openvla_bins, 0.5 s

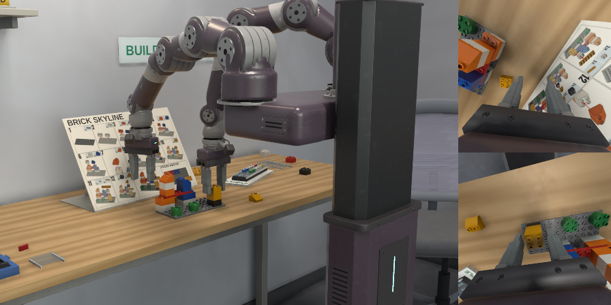R -45 107 1657, 1 98 19, -73 14 -67, 47. L -265 73 1691, 0 98 19, -92 -7 40, 46. Base. Camera 1261, -1 -98 -19

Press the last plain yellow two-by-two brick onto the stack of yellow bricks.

132 106 133 128 128 128 127 135 129 129 128 128 128 126 128 128 128
